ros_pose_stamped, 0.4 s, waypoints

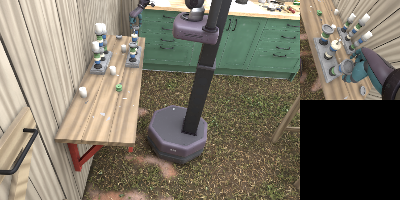R 473 -164 1012, 1 -1 -100, 61 79 -1, 44, tips 15 7 124, 15 87 126, 6 43 74, -10 41 66, -21 39 59. Base. Camera -2 1367 1625, 16 -75 -64, -97 -25 6
pose: {position: {x: 0.4734, y: -0.1637, z: 1.0120}, orientation: {x: 0.322, y: 0.947, z: -0.005, w: 0.004}}
gripper: {position: 0.0435}
thumb: {thumb_x: 0.0155, thumb_y: 0.0066, thumb_z: 0.1244}
index: {index_x: 0.0148, index_y: 0.0869, index_z: 0.1256}
middle: {middle_x: 0.0064, middle_y: 0.0434, middle_z: 0.0742}
ring: {ring_x: -0.0098, ring_y: 0.0408, ring_z: 0.0660}
little: {little_x: -0.0209, little_y: 0.0392, little_z: 0.0594}
base: {forward: 0.0000, left: 0.0000, turn_left: 0.000}

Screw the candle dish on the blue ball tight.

pose: {position: {x: 0.4710, y: -0.1640, z: 1.0116}, orientation: {x: -0.184, y: 0.983, z: 0.000, w: -0.002}}
gripper: {position: 0.0432}
thumb: {thumb_x: 0.0151, thumb_y: 0.0063, thumb_z: 0.1244}
index: {index_x: 0.0148, index_y: 0.0868, index_z: 0.1256}
middle: {middle_x: 0.0064, middle_y: 0.0435, middle_z: 0.0736}
ring: {ring_x: -0.0098, ring_y: 0.0408, ring_z: 0.0656}
little: {little_x: -0.0215, little_y: 0.0393, little_z: 0.0590}
base: {forward: 0.0002, left: 0.0000, turn_left: 0.000}
